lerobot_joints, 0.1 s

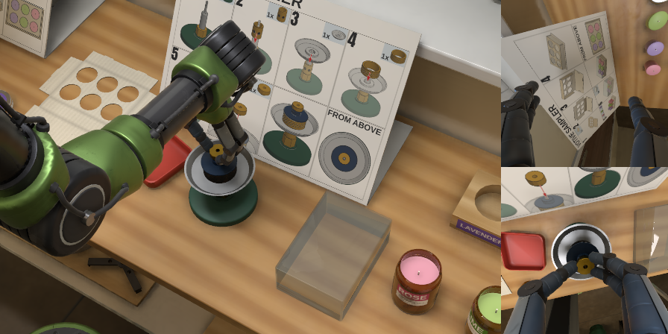R joints -18 8 73 34 -80 88, 473 -47 132, 4 -11 -99, 24 -96 12, 15, tips 0 -17 144, 12 15 145, -12 14 145. L joints 41 1 105 -28 -108 -46, 383 547 280, 35 29 -89, -94 11 -33, 126, tips 0 75 145, 12 -74 147, -12 -74 147. Torso joints 819. Base. Camera 39 -726 1154, 35 48 -80, 77 -64 -4
{"right_j1.pos": -17.9, "right_j2.pos": 7.8, "right_j3.pos": 73.0, "right_j4.pos": 33.9, "right_j5.pos": -79.7, "right_j6.pos": 87.7, "right_grip.pos": 12, "right_thumb_x.pos": 0.0, "right_thumb_y.pos": -17.4, "right_thumb_z.pos": 143.7, "right_index_x.pos": 11.5, "right_index_y.pos": 14.7, "right_index_z.pos": 145.0, "right_middle_x.pos": -11.5, "right_middle_y.pos": 14.5, "right_middle_z.pos": 144.8, "left_j1.pos": 41.1, "left_j2.pos": 1.2, "left_j3.pos": 104.7, "left_j4.pos": -27.5, "left_j5.pos": -107.8, "left_j6.pos": -46.1, "left_grip.pos": 100, "left_thumb_x.pos": 0.0, "left_thumb_y.pos": 75.2, "left_thumb_z.pos": 145.4, "left_index_x.pos": 11.5, "left_index_y.pos": -74.1, "left_index_z.pos": 146.5, "left_middle_x.pos": -11.5, "left_middle_y.pos": -74.0, "left_middle_z.pos": 146.5, "t1.pos": 818.9, "forward.pos": 0.0, "left.pos": 0.0, "turn_left.pos": 0.0}

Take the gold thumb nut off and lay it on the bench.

{"right_j1.pos": -18.7, "right_j2.pos": 12.7, "right_j3.pos": 66.5, "right_j4.pos": 27.6, "right_j5.pos": -98.7, "right_j6.pos": 54.8, "right_grip.pos": 0, "right_thumb_x.pos": 0.0, "right_thumb_y.pos": 5.9, "right_thumb_z.pos": 132.2, "right_index_x.pos": 11.5, "right_index_y.pos": -1.8, "right_index_z.pos": 138.3, "right_middle_x.pos": -11.5, "right_middle_y.pos": -1.8, "right_middle_z.pos": 138.2, "left_j1.pos": 41.1, "left_j2.pos": 1.1, "left_j3.pos": 104.8, "left_j4.pos": -27.5, "left_j5.pos": -107.8, "left_j6.pos": -46.1, "left_grip.pos": 100, "left_thumb_x.pos": 0.0, "left_thumb_y.pos": 75.2, "left_thumb_z.pos": 145.4, "left_index_x.pos": 11.5, "left_index_y.pos": -74.1, "left_index_z.pos": 146.5, "left_middle_x.pos": -11.5, "left_middle_y.pos": -74.1, "left_middle_z.pos": 146.5, "t1.pos": 819.0, "forward.pos": 0.1, "left.pos": -0.2, "turn_left.pos": 0.0}
